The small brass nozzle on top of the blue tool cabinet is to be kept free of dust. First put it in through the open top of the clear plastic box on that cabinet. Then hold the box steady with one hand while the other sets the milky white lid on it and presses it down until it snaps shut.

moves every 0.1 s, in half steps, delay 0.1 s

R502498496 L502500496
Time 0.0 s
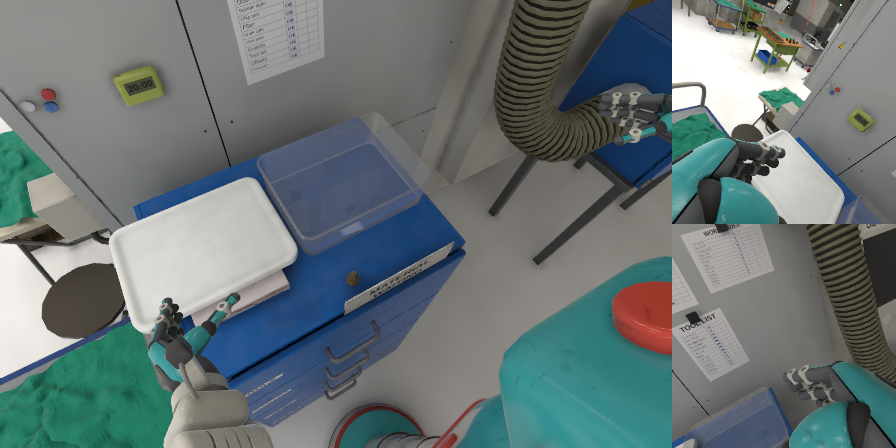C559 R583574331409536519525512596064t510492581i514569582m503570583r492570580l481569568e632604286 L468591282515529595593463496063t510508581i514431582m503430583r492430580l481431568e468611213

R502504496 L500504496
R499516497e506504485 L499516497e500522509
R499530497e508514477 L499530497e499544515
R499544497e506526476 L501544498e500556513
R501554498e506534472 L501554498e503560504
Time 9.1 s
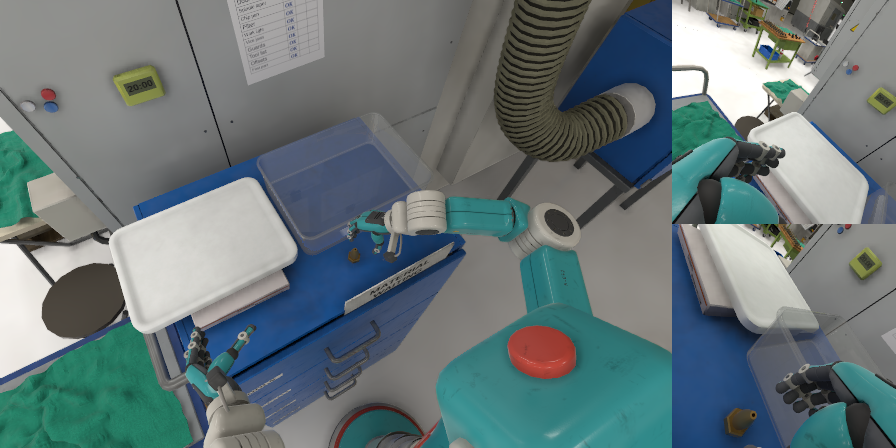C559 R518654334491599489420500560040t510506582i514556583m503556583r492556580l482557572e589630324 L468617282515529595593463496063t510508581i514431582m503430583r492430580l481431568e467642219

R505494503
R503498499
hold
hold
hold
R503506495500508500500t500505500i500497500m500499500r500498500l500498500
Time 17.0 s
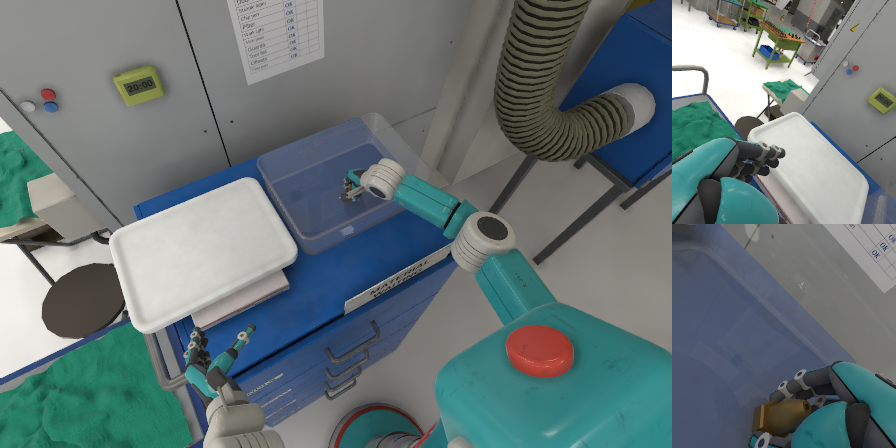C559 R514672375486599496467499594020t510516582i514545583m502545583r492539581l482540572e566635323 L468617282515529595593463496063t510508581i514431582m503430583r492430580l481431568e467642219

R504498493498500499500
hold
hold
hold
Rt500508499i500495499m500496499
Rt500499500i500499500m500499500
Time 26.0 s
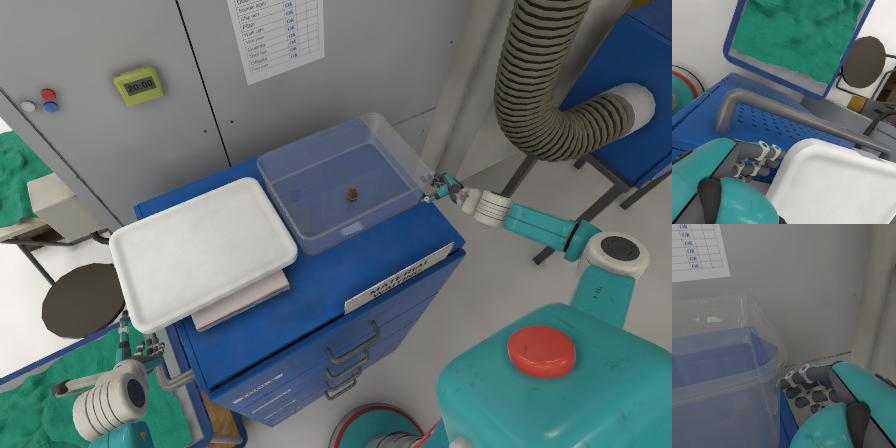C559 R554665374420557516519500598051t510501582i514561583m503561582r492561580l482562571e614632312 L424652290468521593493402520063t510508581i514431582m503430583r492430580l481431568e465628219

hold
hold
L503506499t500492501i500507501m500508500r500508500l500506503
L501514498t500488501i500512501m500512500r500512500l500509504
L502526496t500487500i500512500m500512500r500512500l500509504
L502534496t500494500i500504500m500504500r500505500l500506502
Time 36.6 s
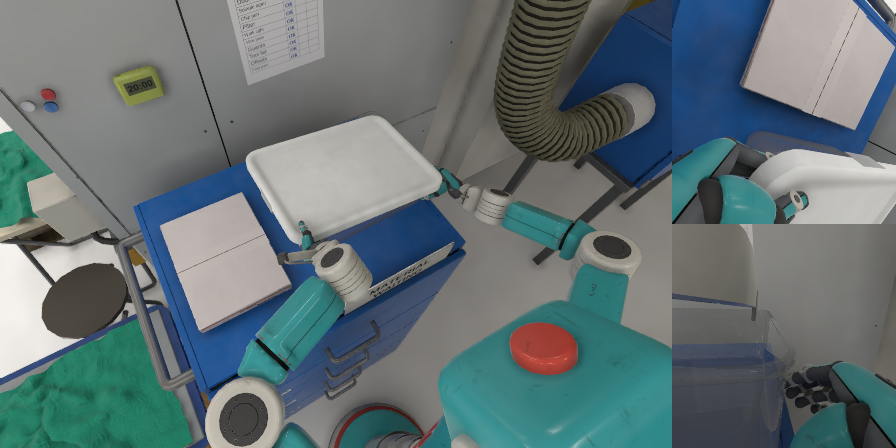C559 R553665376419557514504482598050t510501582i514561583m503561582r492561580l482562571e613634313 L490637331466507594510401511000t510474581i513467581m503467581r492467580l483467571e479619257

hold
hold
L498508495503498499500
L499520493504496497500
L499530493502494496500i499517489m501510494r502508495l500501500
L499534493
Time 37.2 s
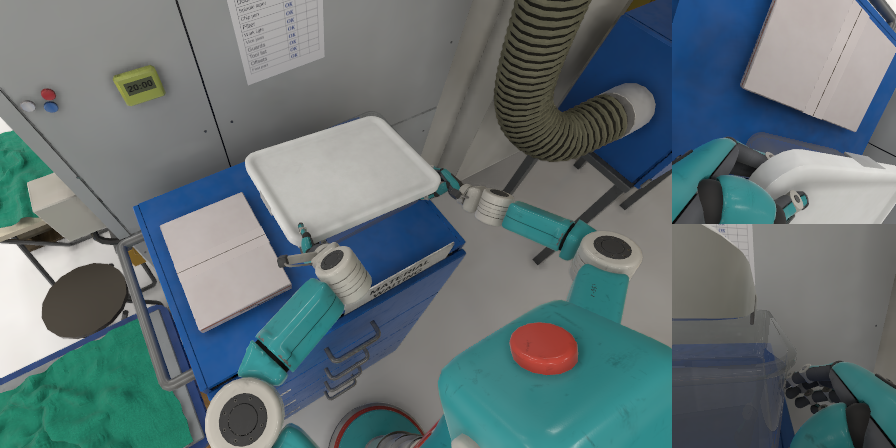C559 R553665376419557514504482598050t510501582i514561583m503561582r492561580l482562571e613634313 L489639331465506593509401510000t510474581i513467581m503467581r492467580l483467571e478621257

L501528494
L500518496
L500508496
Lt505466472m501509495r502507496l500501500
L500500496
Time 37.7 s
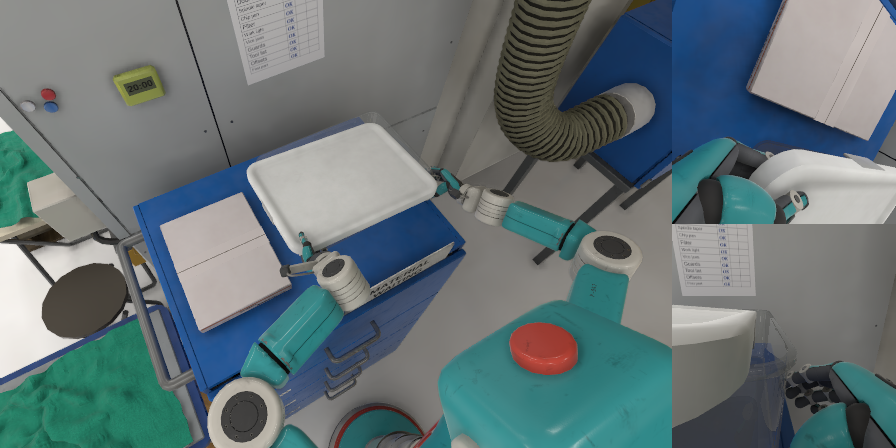C559 R553665376419557514504482598050t510501582i514561583m503561582r492561580l482562571e613634313 L489645331463506593508401510000t510474581i514467581m502467581r492468579l482467571e478624257

hold
Li498517490m500510494r499506496l501502499
Lt500479489i499509495m499505497r499503498l500501500
Lt499500500i499500500m500501500r501500500l499500500
L500498496500500500500t500502500i499498500m501498500r502498500l499498500
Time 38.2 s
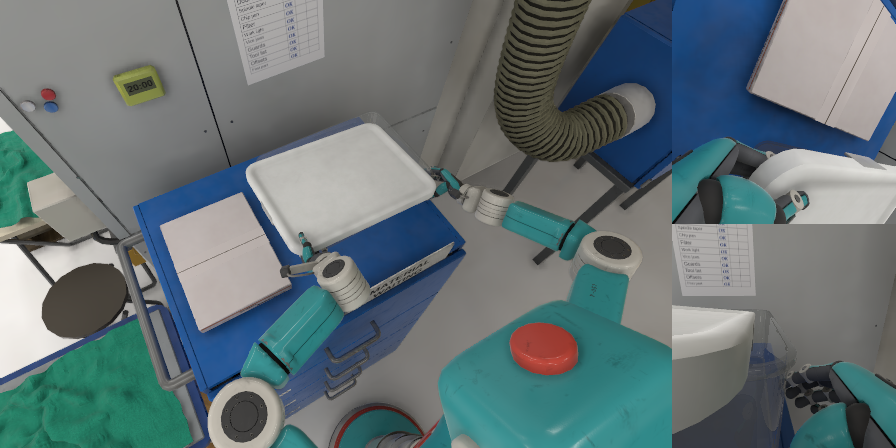C559 R553665376419557514504482598050t510501582i514561583m503561582r492561580l482562571e613634313 L489645331463506593508401510000t511474581i515467581m503467580r492467579l483467571e478624257

Lt499503499i498496500m501495500r501496501l499496500
Lt500509500i500488501m501488501r501489501l499487501
Lt499521500i500475501m500479502r500477501l499481502
Lt500518501i500479501r499480501l500479501
Li500488500m499487500r498487500l500486499
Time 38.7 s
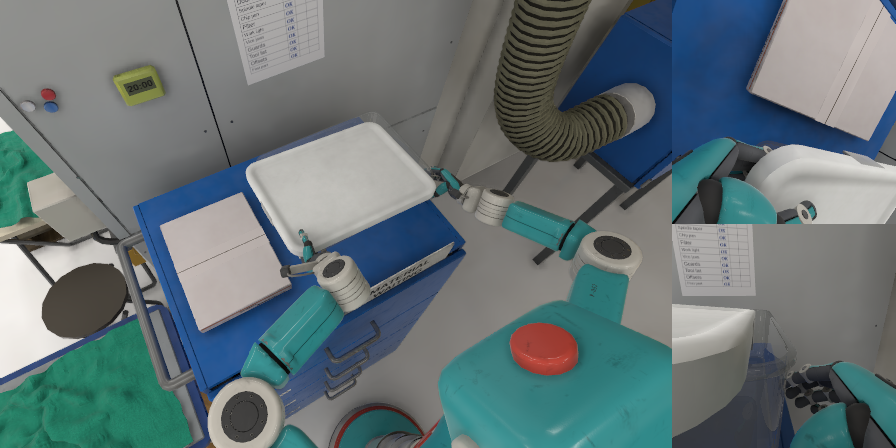C559 R553665376419557514504482598050t510501582i514561583m503561582r492561580l482562571e613634313 L489645331463506593508401510030t510490582i514448583m504451582r495451581l481451573e478624257

Lt500504500m499494500r498494500l501493498
Ll501497499
Ll501499500
hold
L500502496498500499500l500499500
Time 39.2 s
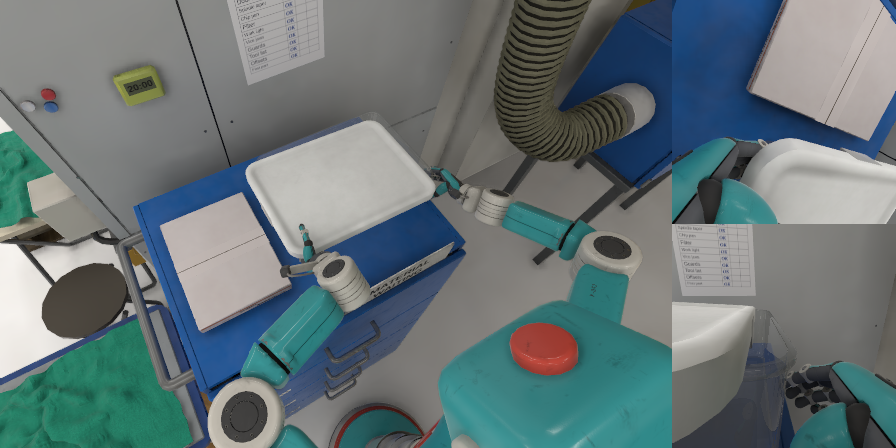C559 R553665376419557514504482598050t510501582i514561583m503561582r492561580l482562571e613634313 L489645331463506593508401510045t510497582i514442583m503442583r492441581l482440572e478624257

L499506497495500497500
L498508499488498496500
L498510499485498494500l500501500
L500512500485500494500l500501500
L500512500485500494500
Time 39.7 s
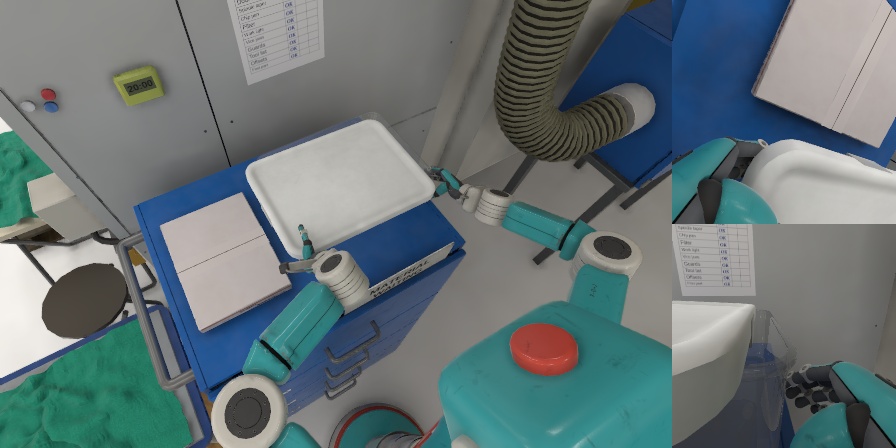C559 R553665376419557514504482598050t510501582i514561583m503561582r492561580l482562571e613634313 L489647331463514592505402518045t510497582i514442583m503442583r492441581l482439571e479624258

L498510499485500494500
L498510499488500493500
L499506497491500495500
L500502496
hold
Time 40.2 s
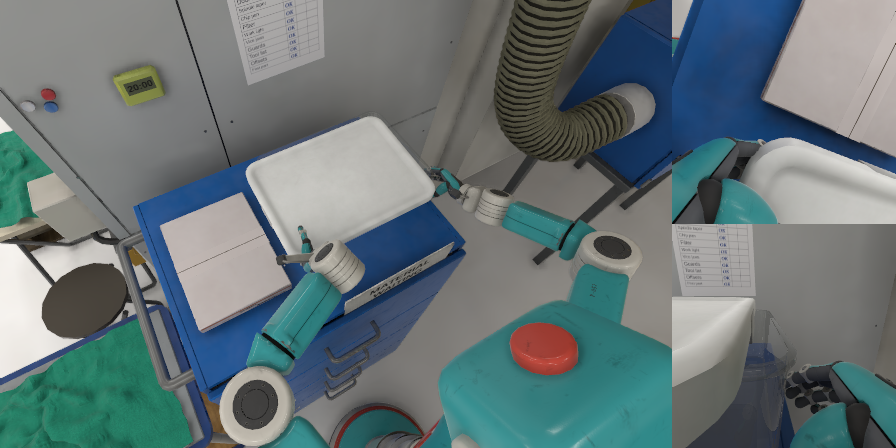C559 R553665376419557514504482598050t510501582i514561583m503561582r492561580l482562571e613634313 L489651332464528589500405530045t510497582i514442583m503442583r492441581l482440571e481624261

hold
L499498493500504500500
L498498487501512498500
L495498479502520496500
L494500472501528494500
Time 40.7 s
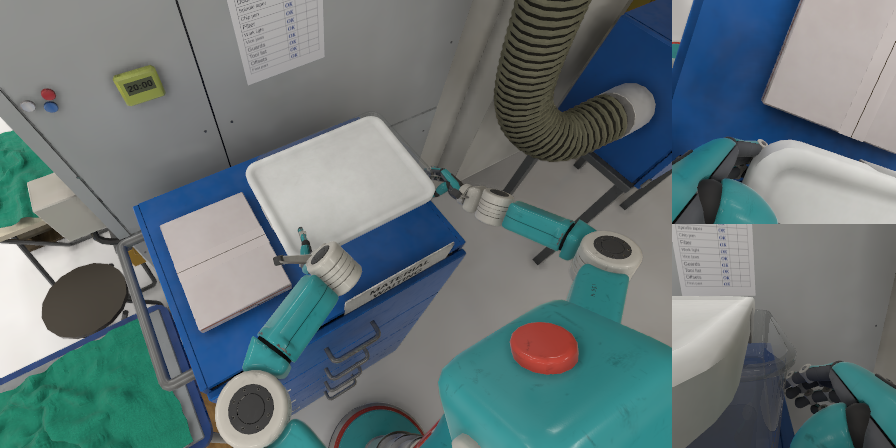C559 R553665376419557514504482598050t510501582i514561583m503561582r492561580l482562571e613634313 L489651330471528592502404529045t510497582i514442583m503442583r492441581l482440571e478625258

L494500469501532494500
L494498469502534492500
L495498470502534492500
L494498472501534494500
L493498474499534493500
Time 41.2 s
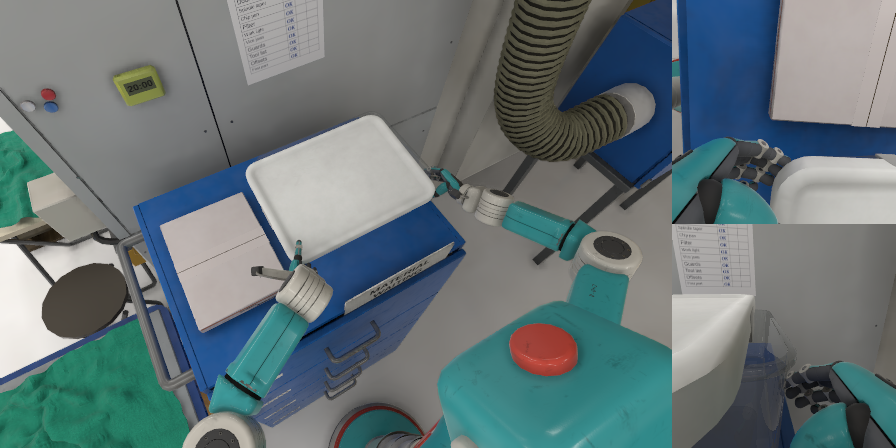C559 R553665376419557514504482598050t510501582i514561583m503561582r492561580l482562571e613634313 L488651324499528596504404528045t510497582i514442583m503442583r492441581l482440571e472626249

L494496477499534493500
L495490484500534496500
L496482491500534500500
L498478495500532500500
L499480497500526500500
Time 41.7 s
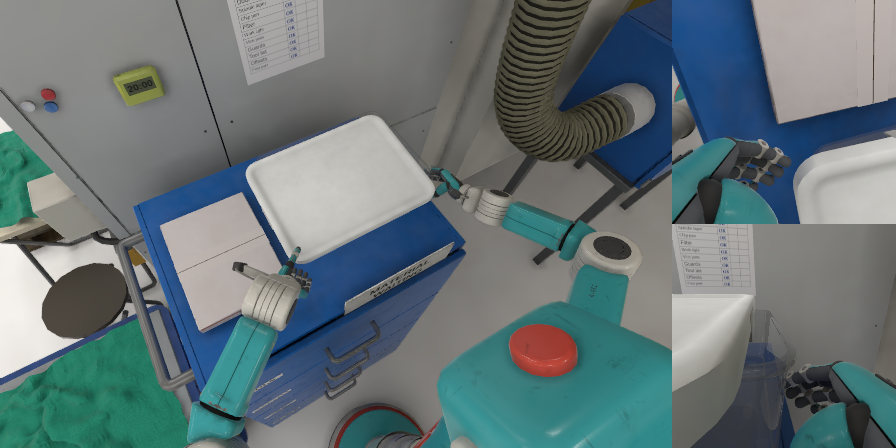C559 R553665376419557514504482598050t510501582i514561583m503561582r492561580l482562571e613634313 L487648320529528592509404527045t510497582i514442583m503442583r492441581l482440571e469627243

L499488497502518501500
L500494496
L500498496500502500500
L500498496
hold
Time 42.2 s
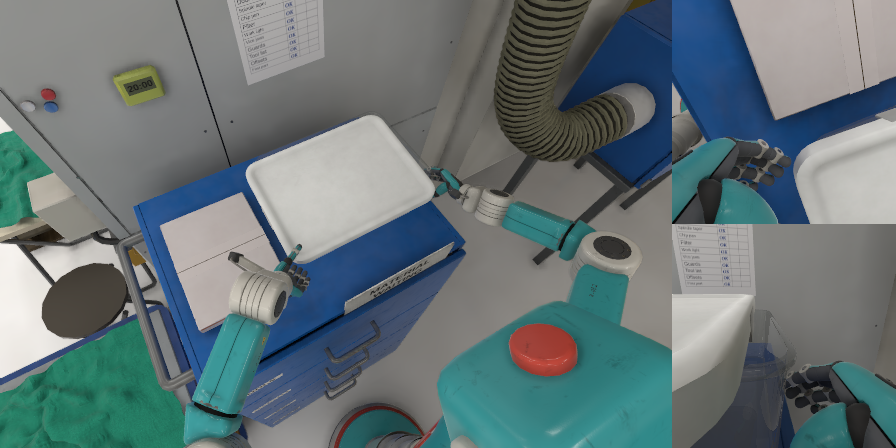C559 R553665376419557514504482598050t510501582i514561583m503561582r492561580l482562571e613634313 L487646320539528588511404525045t510497582i514442583m503442583r492441581l482440571e469627243

L499498497
L497500505
L498500512
L501498519
L506498519
L509498521
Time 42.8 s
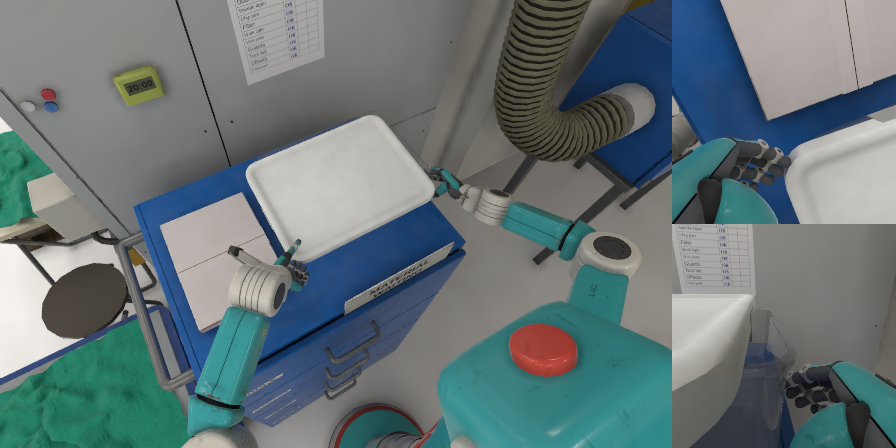C559 R553665376419557514504482598050t510501582i514561583m503561582r492561580l482562571e613634313 L487646323539528588511404525045t510497582i514442583m503442583r492441581l482440571e471627246

L510498519
L510498519
L510500519
L511500522
L511500522
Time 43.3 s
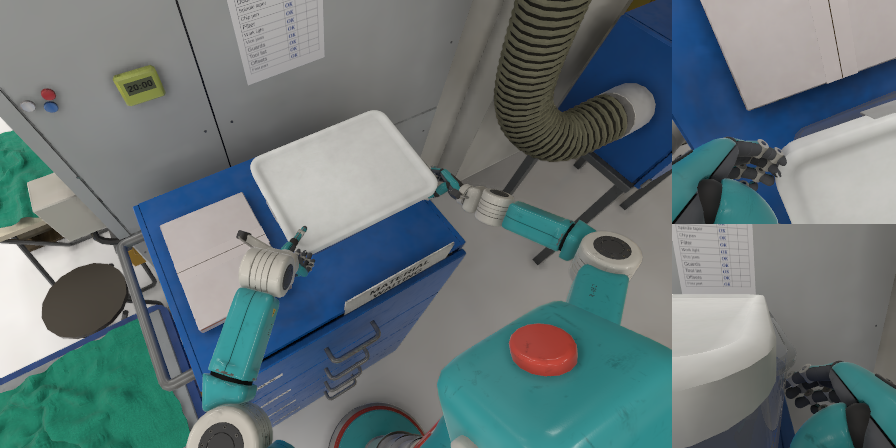C559 R553665376419557514504482598050t510501582i514561583m503561582r492561580l482562571e613634313 L490646330539528588511404525045t510497582i514442583m503442583r492441581l482440571e475626253

L512498520
Ri501498500 L512498520
L511500517
Ri502493500 L509500514
Ri502491501 L505498507i499502500
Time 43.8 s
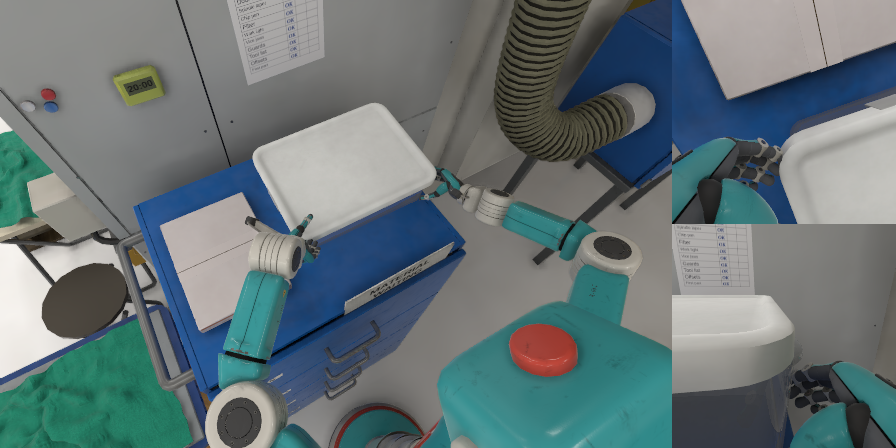C559 R553665376419558514505482598053t510501582i512567582m503561582r492561580l482562571e613634313 L492646336539528588512404526047t510497582i515440582m503440582r492441581l482440571e478626258

Ri502490501 Li499502501m499501501
Ri502489501 L504498497i498503501
Ri502488501 Li498504501
Ri502488502 Li498505500
R500498491499498497500t500491499i503495503m500509500r500509500l500506497
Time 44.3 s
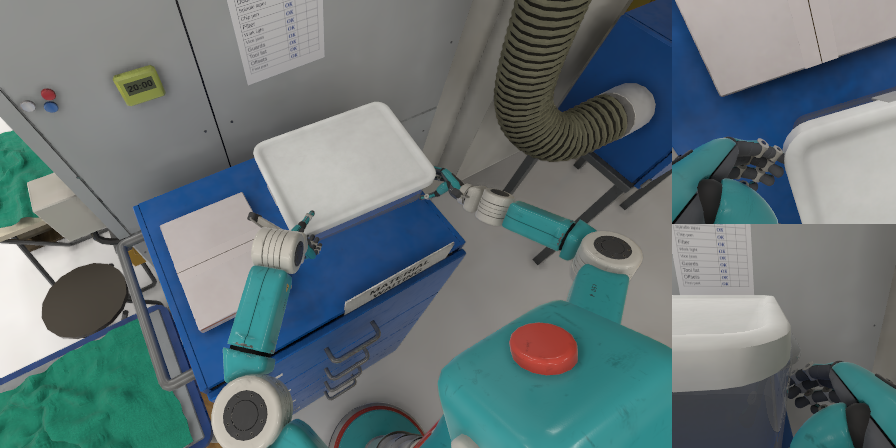C559 R554665376420558515505482598052t510501582i512565581m503561582r492561580l482562571e613634313 L492646337539528588512404526047t510497582i515438583m502441583r492441581l482440571e479625259

R507498490499500493500i503496503 Li498506500
R517490489497502485500i503499501l500506497
R524480485492504477500t500497500i503500500 Li499506500
R523472478488504471500i501502499 Li500505500
R518468474486504466500i499505499 Li500503500
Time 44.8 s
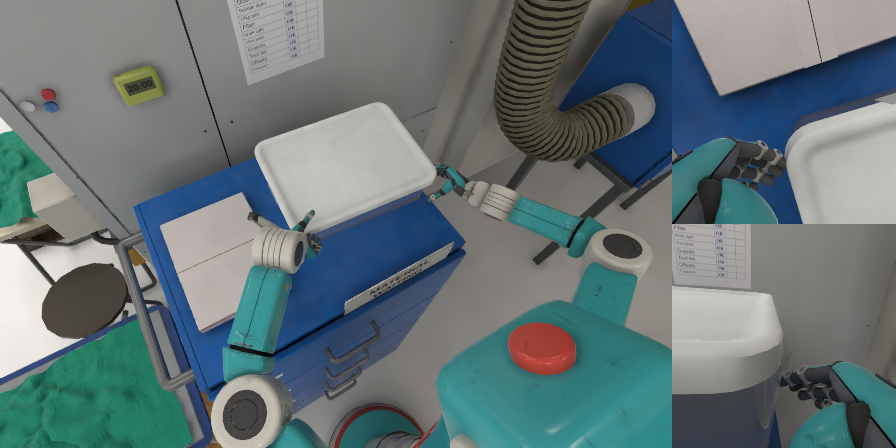C559 R557663375426566514505485599064t510492581i516563584m503570582r492570581l482568568e615630311 L493646337539528588512404525045t510497582i513443583m502441583r492441581l482440571e479625259

R511460479487506464500i498505499 Li500501501
R501456485487506464500
R492458489486506466500 Li501500500
R485460494488506467500 Li501499500
R483468498491504470500
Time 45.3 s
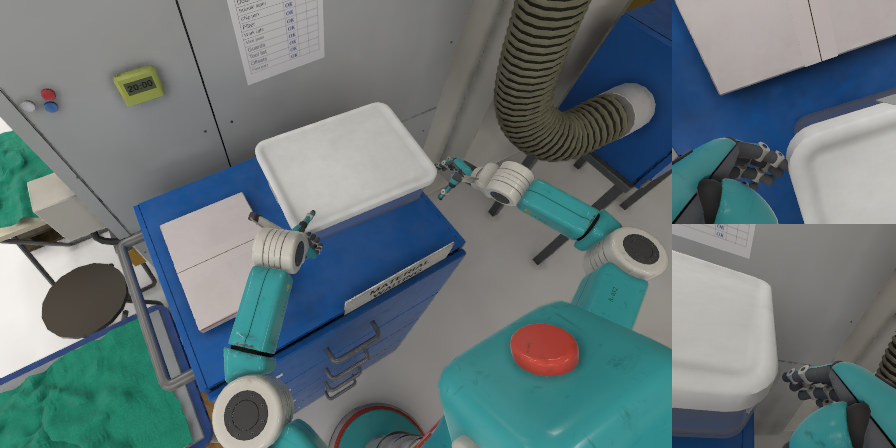C559 R560654371450587508507495600064t510492581i514569582m503570582r492570580l482569568e614627312 L493646337539528588511404525044t510497582i513444583m502441583r492441581l482440571e479626259

R484480496492504477500 Li500498500
R488490496495502488500
R496496495498502495500 Li500498499
hold
R500500496500500500500 Li500499500
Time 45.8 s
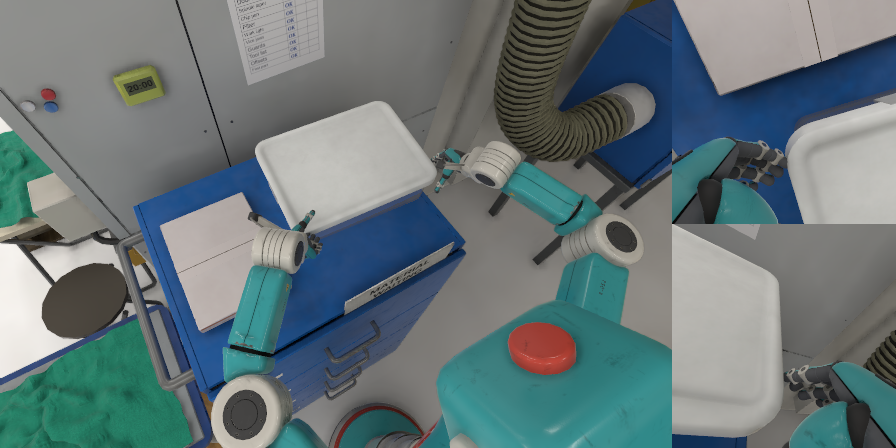C559 R557649371466594503509500600064t510492581i514569582m503570582r492570580l482569568e608626316 L493646337539528588511404525045t510497582i514442583m502441583r492441581l482440571e479625259

hold
hold
L495500488503498499500
L489500483506496497500
L475500482512496495500
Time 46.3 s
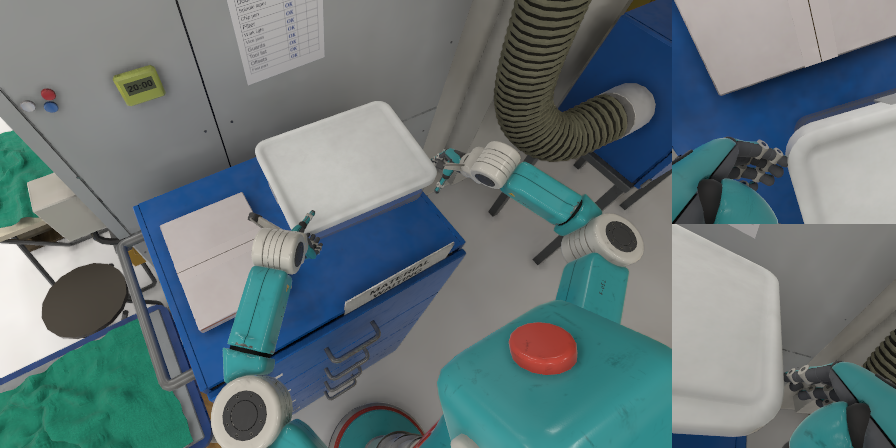C559 R557650371466594503509500600064t510492581i514569582m503570582r492570580l482569568e608626316 L492646337538527588511404525046t510497582i514441583m502441583r492441581l482440571e479626258

L462502487514494494500
L453502495516492495500
L451504503516492495500
L453502512517490493500
L459502517517490493500
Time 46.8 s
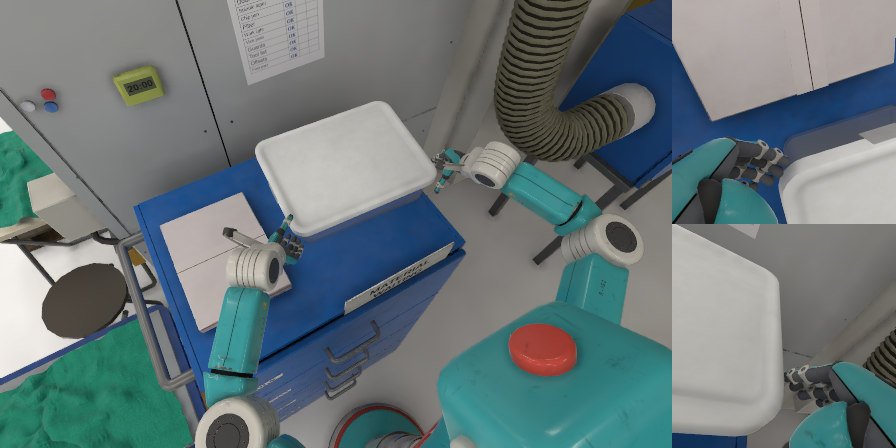C559 R557650371466594503509500600064t510492581i514569582m503570582r492570580l482569568e608626316 L482646336534514593505401513046t510497582i514441583m502441583r492441581l482440571e475630253

R498498495 L474502523517492493500
R497498494 L490502524514492494500
R497498494 L501500516508494497500
R497498494 L508498506504498500500
L507498499
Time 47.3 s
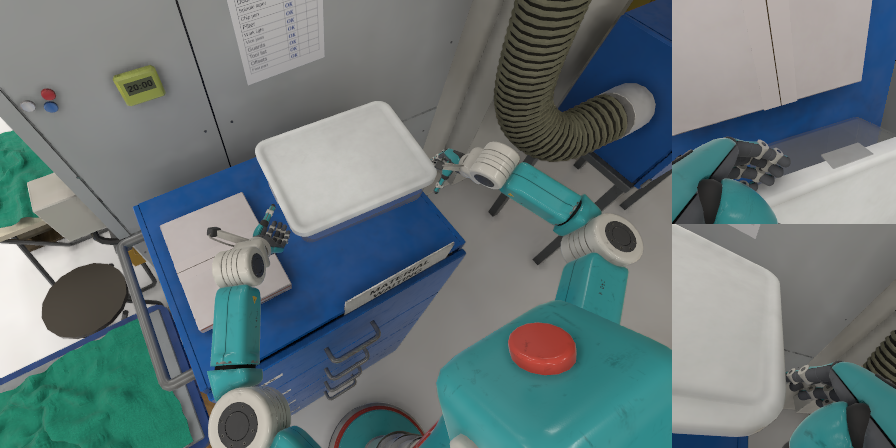C559 R556650371466594503509500600064t510492581i514569582m503570582r492570580l482569568e608626317 L476647343528500596500400500046t510497582i514441583m502441583r492441581l482440571e478632257

hold
Lr499500499
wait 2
Lr499499500
hold
R499496497 L504498493
hold
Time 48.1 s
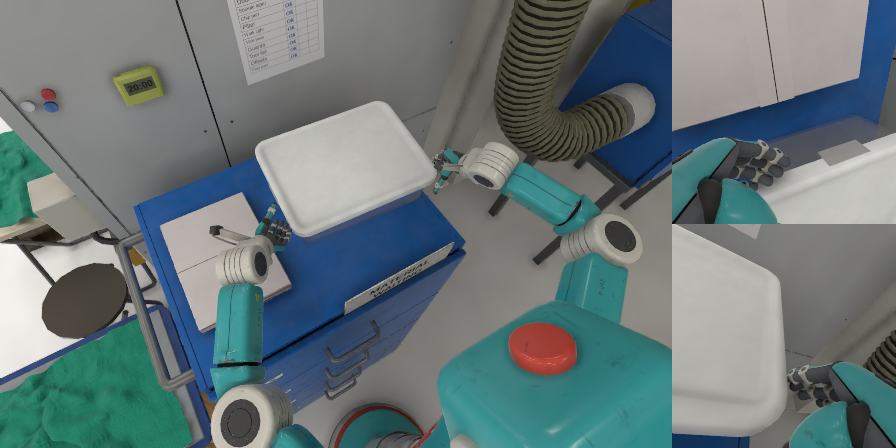C559 R556650371466594503509500600064t510492581i514570582m503570582r492570580l482569568e608626317 L477647343528500596500400500046t510497582i514441583m502441583r492441580l482440571e478632257

hold
Lr500499501
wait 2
R496498495 L503498495
R492498494
R492496494
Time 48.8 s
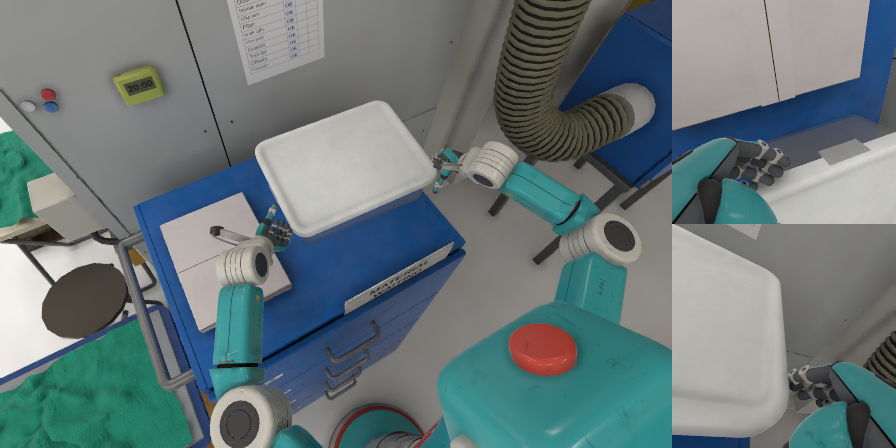C559 R555649371466594503509500600064t510492581i513571582m503570582r492570580l482569568e607626317 L477647343528500596500400500046t510497582i514441583m502441583r492441581l482440571e478632257

R495494493i502498501
R497490494i503497501
R498486495 Lr498500500
R498482495i503495502 L505498496
R498482495i504495502
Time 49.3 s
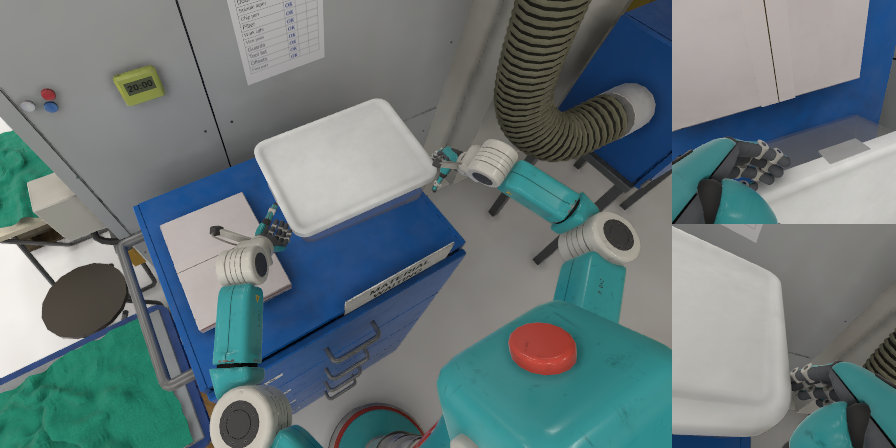C559 R555647371466594503509500600064t510492581i512572581m503570582r492570580l482569568e607626317 L477647343528500596500400500046t510497582i514441583m502441583r493440581l482440571e478632257

Lr498500500
Ri504494502
Lr497501500
Ri504493502
hold
R499498497 L505498498r498502500
R504498500i503493502 L509498500
R509498505 L512498507
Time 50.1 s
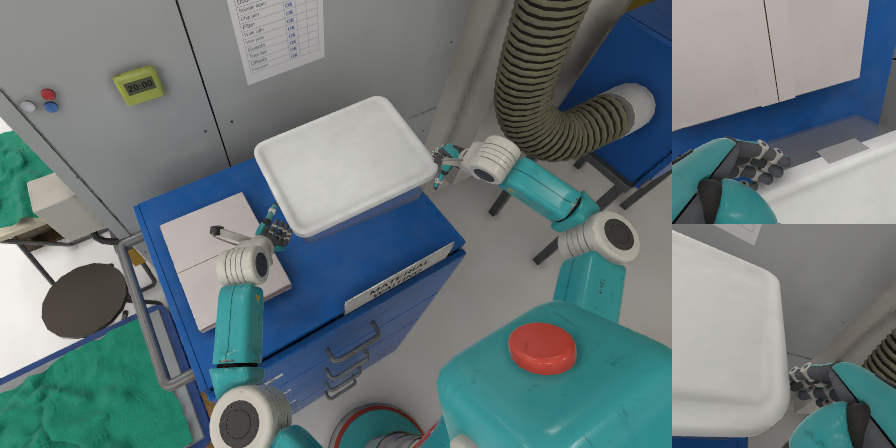C559 R555646371466594503510500600064t510492581i514571581m503570582r492570580l482569568e606625317 L477647343528500596500400500046t510497582i514441583m502441583r492440580l482440571e478632257

R510498507i503493502 L514498512
R508498511i503493502 L512498515r497502501
R507498513 L510498515
R504500509 L510498512
R498504504i502492502 L506498506
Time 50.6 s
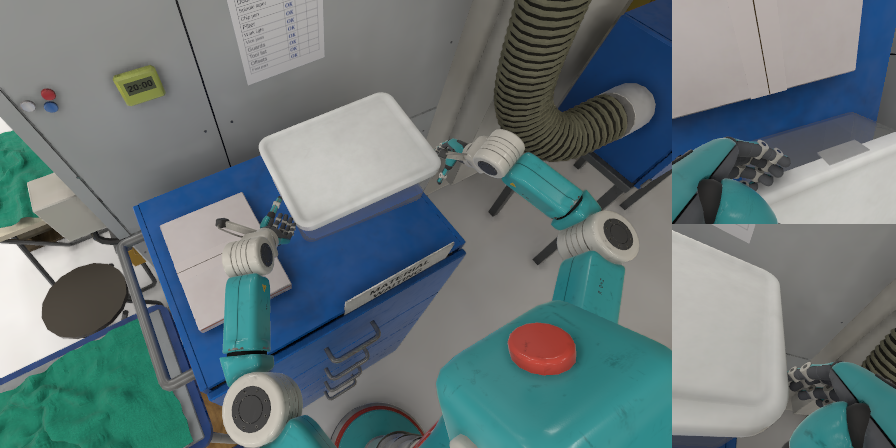C559 R557646374466594503510500600064t510492581i515570582m503570582r492570580l482569568e606625318 L479647347528500596500400500046t510497582i514441583m502441583r492441580l482440571e482632261

R496508498i502492502 L504496500
R497514496i502491502
R498516495i503490502 L505494496
R497518494i503490502 L505494496
R497518494i503490502
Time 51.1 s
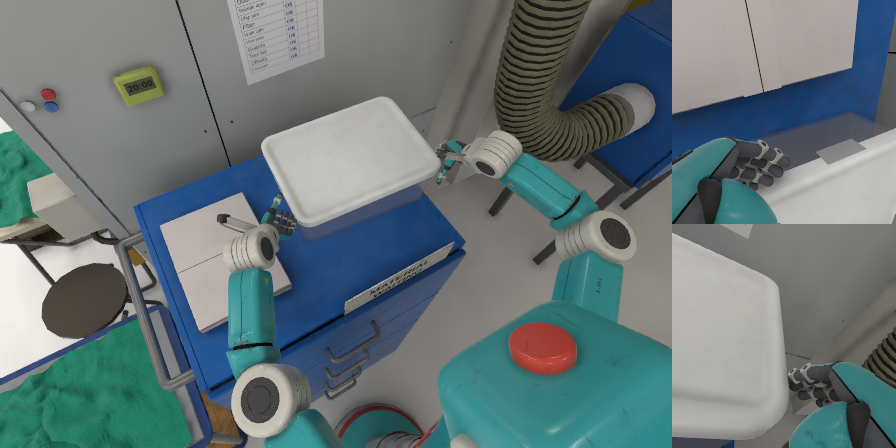C559 R558649375466594503510500600064t510492581i513568582m503570582r492570580l482569568e606626318 L479646349528500596501400500046t510497582i514441583m502441583r491441580l482440571e484631263

R497516494 L507494495
R497512494 Lr498500501
hold
hold
L505498496
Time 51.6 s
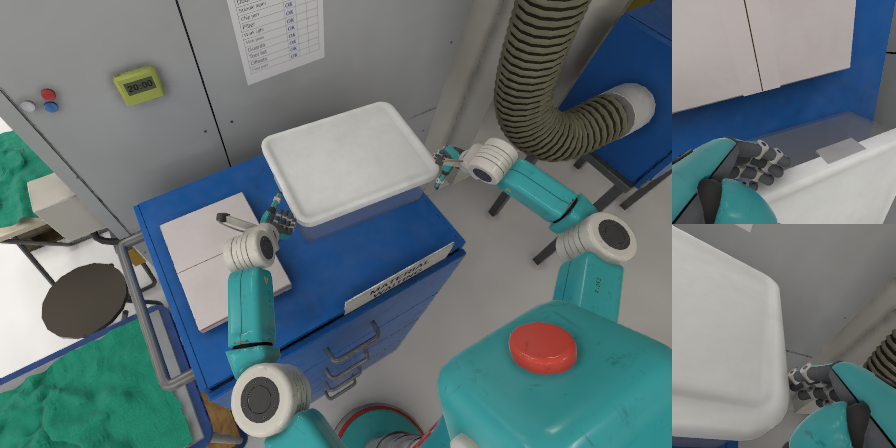C559 R558652375466594504510500600064t510492581i513567582m503570582r492570580l482569568e606627317 L479646348528500596501400500046t510497582i514441583m502441583r492440580l482440571e484631263

Ri504491502 Lr497501500
hold
Lr497501500
R496500491 L506498489
R493500487 L506498485
R491500479i504491502 L503498477
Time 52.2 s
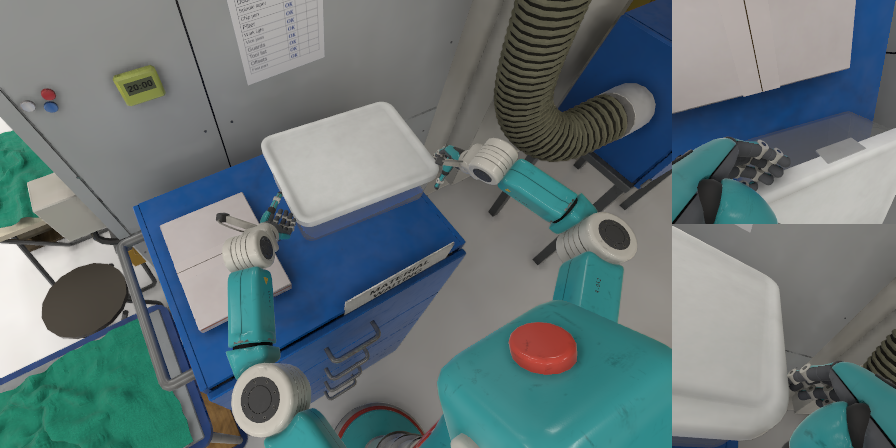C559 R558652375466594504510500600064t510492581i514567582m503570582r492570580l482569568e607627317 L479646348528500596501400500046t510497582i514441583m502441583r492441580l482440571e483631262

R489500474 L502496467
R489498469 L503496461
R488498467 L505498457
R487500468 L504498459r496502501
R487500468 L503498461
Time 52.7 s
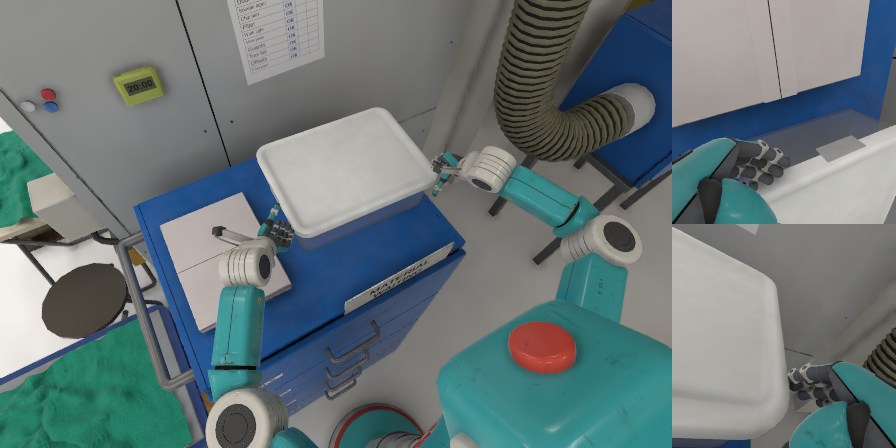C559 R556652370466594504510500600064t510492581i514568582m503570582r492570580l482569568e608627316 L478646341528500596501400500046t510497582i514441583m502441583r492440580l482440571e476632255

R488500471 L502498462
R490500472 L503498465e485498476
R490500477 L502498474e491496484
R491500482 L504498484r497502500
L505498491
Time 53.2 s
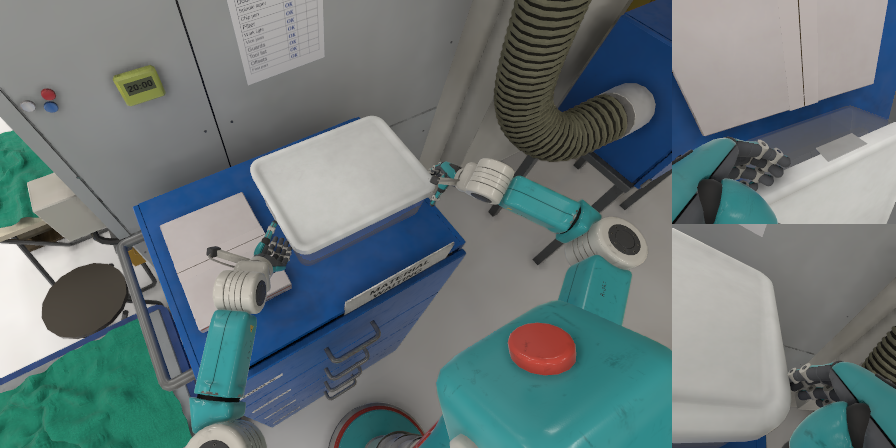C559 R554652365466594504510500600064t510492581i514569582m503570582r492570580l482569568e610627315 L477646333528500596501400500046t510497582i514441583m502441583r491441581l482440571e471632246

hold
hold
R502498496t500507501i502492502m500494500r500495500l500496502 L500496496502502501500t500506500i500495500m500494499r497495500l500495498
R509500500501498503500i500496501 L495494493503504504500t500511500i500491500m500489500r496489500l500492496
R514504503501498507500t500506500i500498500m500494500 L491486491503506511500i500491499r497488500
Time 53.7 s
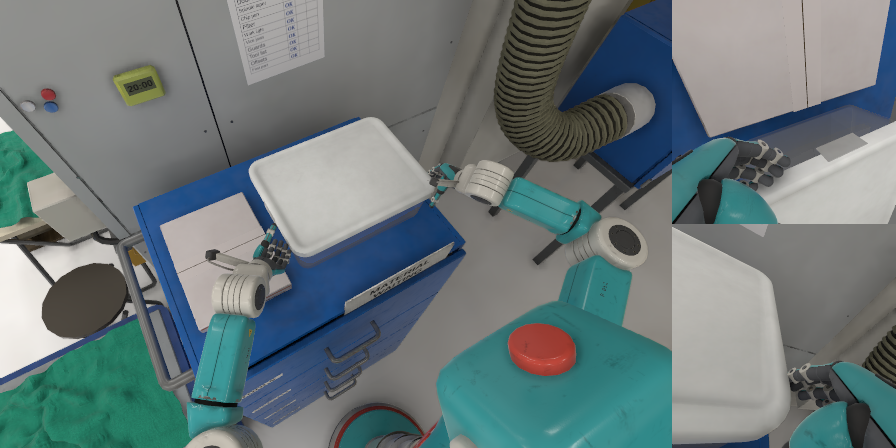C559 R554652364466594504510500600064t510494582i514568582m503569582r492569581l482568568e610627315 L477646332528500596501400500048t510498582i514440583m502440583r491440580l482439571e470632245

R519508503502500513500t500502500i499499500m500500501r500495500l500496502 L489480490506510519500r498491499l500495498
R516514499504502522500t500509501i499494501m500497501r500497500l500498501 L493472492508514527500r501498500
R512518495505504530500t500501500i500497500m500498500 L497466496510516532500r502501500
R508520493506504532500t500506500i500498500 L506468501509516534500
R506522494507504533500t501510499i500497500m500497499 L513476505509516534500r502501500
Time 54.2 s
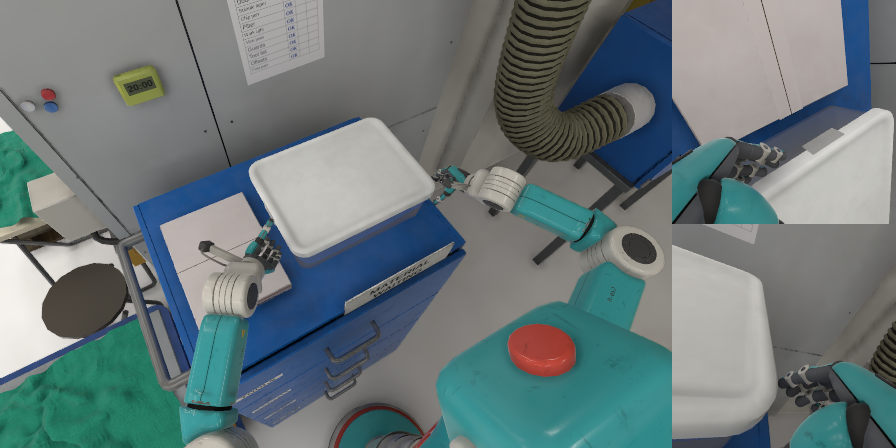C559 R557655365452587506511499599049t510504583i514561584m503563583r492562580l482562571e615627311 L475640331538501593520402493063t510507581i514433583m502430583r489429580l481431568e470630244

R500524496507504533500t500497500i500501500m499500500 L523486512509516534500
R495524497506504532500 L531492519509516534500
R492526498506504532500i500502499m500501500 L534494520507516533500
R491526500506504532500 L536496521508516531500
R489522499505502525500 L536496521510518532500
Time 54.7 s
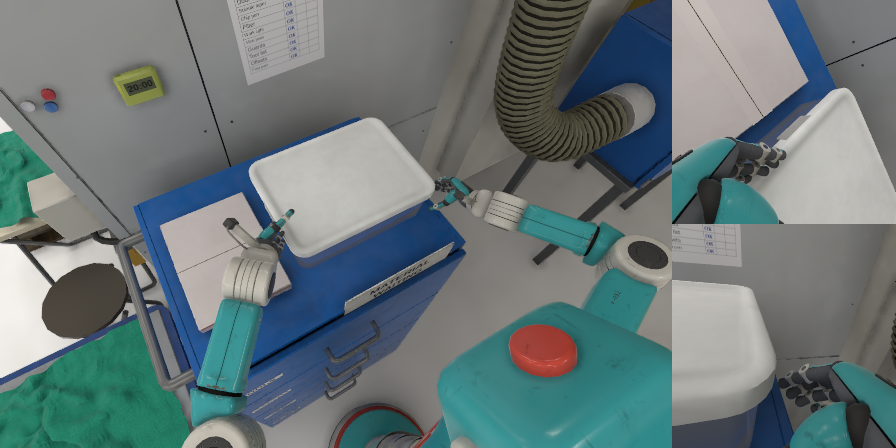C559 R556661365429569513515497599051t510501583i514562583m502562583r492562580l482562571e619628308 L482637335550509586547414481063t510508581i514432583m502430583r491430580l481431567e472627249

R485518499503500520500 L536496521509518534500
R480510499 L534496520509516534500
R479504500 L534496520510516532500
R484502501 L537496520509516534500
R489500499 L537496520509516534500
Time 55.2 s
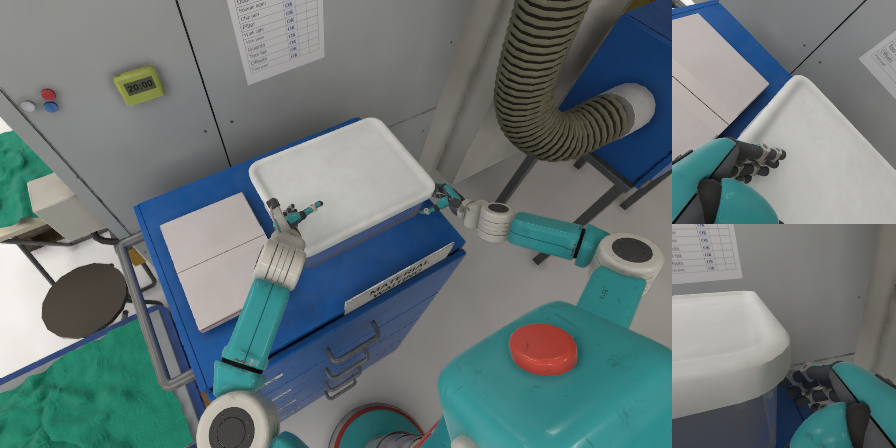C559 R552665366419557515516497599052t510501583i514562582m503562582r492562580l482562571e616630310 L491636342559518579567434466063t510508581i514432583m502430583r491430580l481431567e476625255

R495498497 L537496520509516534500
L537496520508516531500
L537496520508516531500
L537496520509518534500
L535498519508516531500
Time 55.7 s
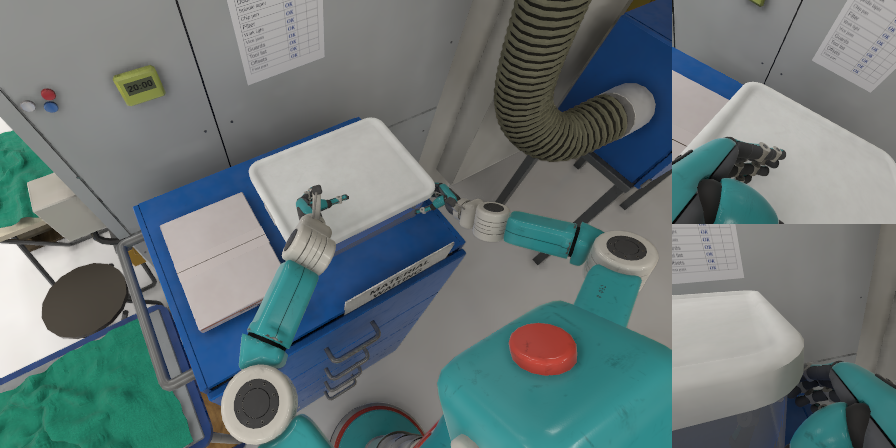C559 R551666367419557515516497599052t510501583i514562582m503562582r492562580l482562571e615630311 L501636348562531572577459451063t510508581i514432583m502430583r491430580l481431567e482624262

L535500519507514529500
L535506519507512526500
L535512519506512523500
L535514519506510519500
L536516517506510519500
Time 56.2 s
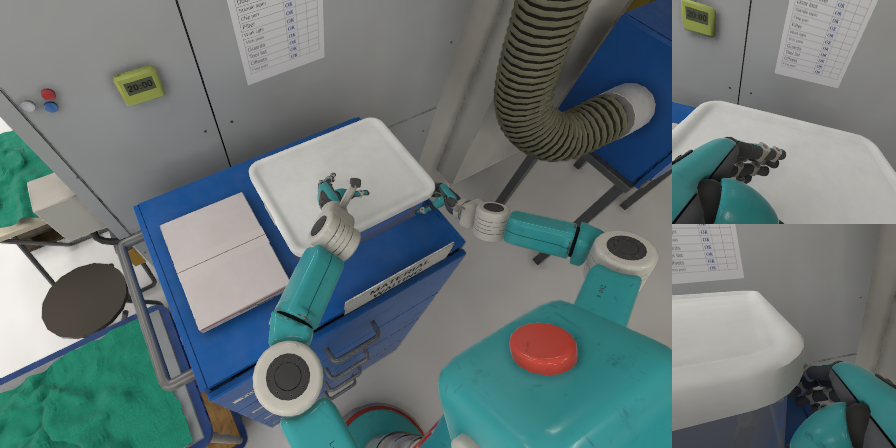C559 R551666367420557515516497599052t510501583i514562582m503562582r492562580l482562571e615630311 L511637355562543566577483439063t510508581i514432583m502430583r491430580l481431567e490623268

L535516516506508519500
L533516515505508516500
L526512511502506513500
L518508505503504508500
L508502497503502504500
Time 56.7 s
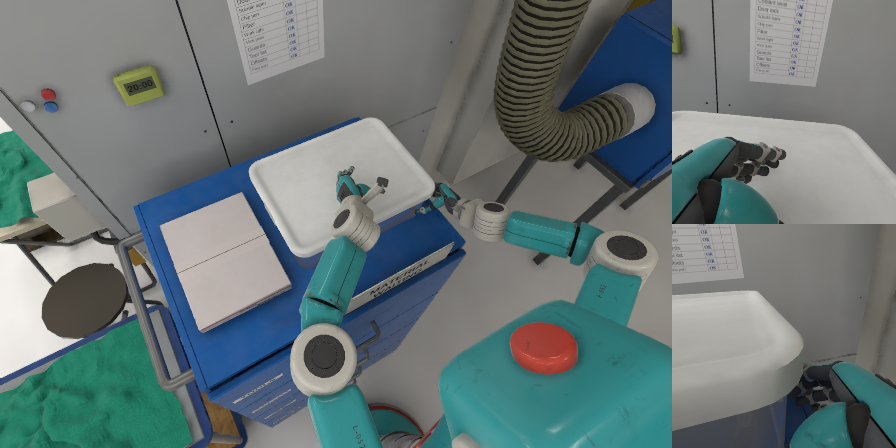C559 R551666367420557515516497599052t510501583i514562582m503562582r492562580l482562571e615630311 L519642361559550563574497433063t510508581i514432583m502430583r491430580l481431567e500625273

L502500492
hold
hold
hold
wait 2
L500500491
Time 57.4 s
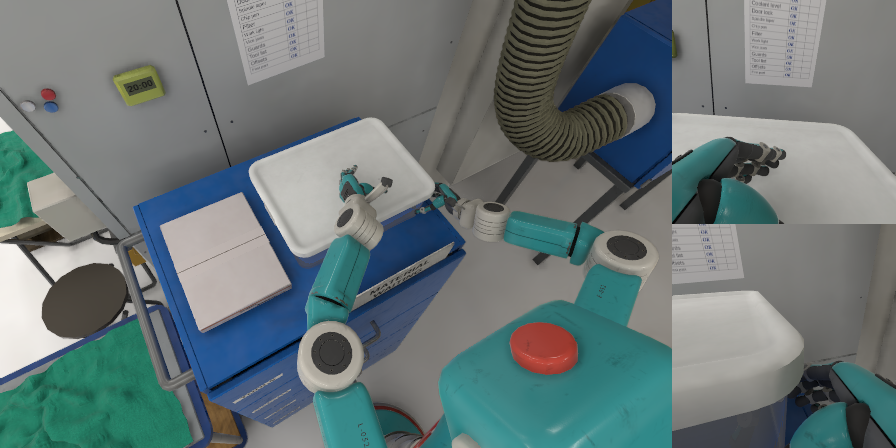C559 R551666367420557515516497599052t510501583i514562582m503562582r492562580l482562571e615630311 L520642361559550563573499432063t510508581i514432583m502430583r491430580l481431567e501625274

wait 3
R497500496
hold
R496498498 L500500491
R495498497 L500502491
L500506491
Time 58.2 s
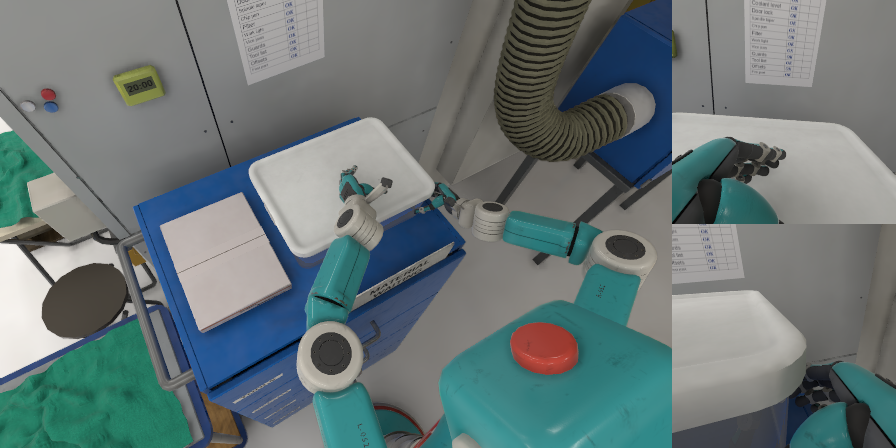C559 R550666367420558515516497599052t510500582i514562582m503562582r492562580l482562571e615630311 L520643361559550563573499432063t510508581i514432583m502430583r491430580l481431567e501626274

R496500495 L500506491
L500506491
R497498496t501500499 L500506491
L499506493
L501506494
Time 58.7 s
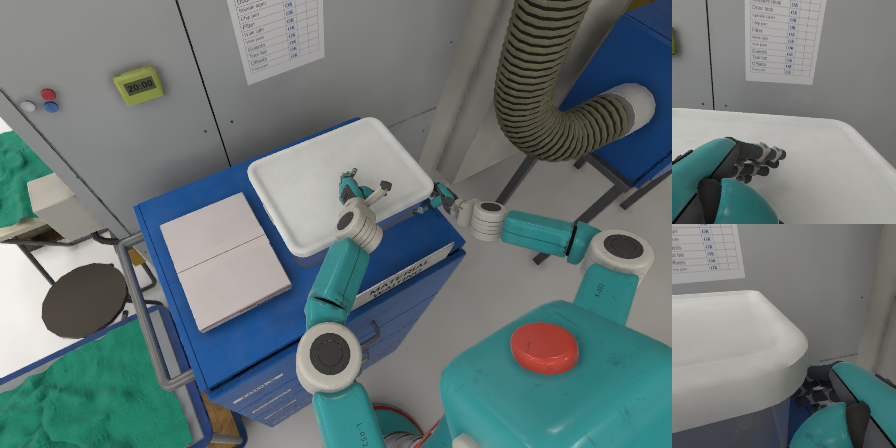C559 R549666367420557515516497599052t510500582i514562582m503562582r492562580l482562571e615631311 L520645361559550563573499432063t510508581i514432583m502430583r491430580l481431567e501626274

R497500496 L502506492
Rt500500501i500499501 L503506490
L500506491
L499506493
R497498496 L500506491
